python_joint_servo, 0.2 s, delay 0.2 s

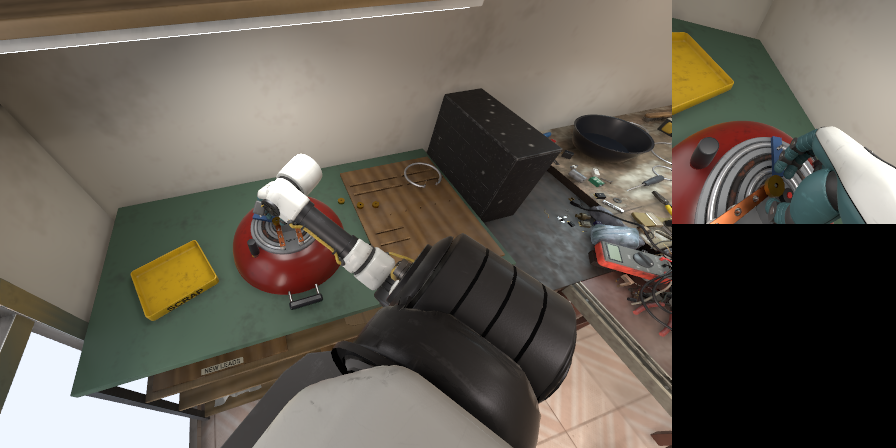R joints 8 26 110 22 -79 9, 475 -344 152, 0 0 -100, 100 -1 0, 29, tips 15 25 124, 23 68 125, 7 69 126, -10 40 64, -21 39 57. Torso joints 455. Base. Head -51 51. Camera 38 -64 732, 40 -49 -78, -78 -63 0
arm.servo_j([0.136, 0.451, 1.917, 0.391, -1.382, 0.158])
arm.gripper.move(0.029)
arm.move_thumb(0.015, 0.025, 0.124)
arm.move_index(0.023, 0.068, 0.125)
arm.move_middle(0.007, 0.069, 0.126)
arm.move_ring(-0.010, 0.040, 0.064)
arm.move_little(-0.021, 0.039, 0.057)
torso.move(0.455)
base.move(0.000, 0.000, 0.000)
head.move(-0.890, 0.888)

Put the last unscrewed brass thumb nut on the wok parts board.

arm.servo_j([0.253, 0.111, 1.765, -0.374, -1.574, 0.782])
arm.move_thumb(0.014, 0.024, 0.125)
arm.move_index(0.023, 0.069, 0.125)
arm.move_ring(-0.010, 0.040, 0.065)
arm.move_little(-0.021, 0.039, 0.060)
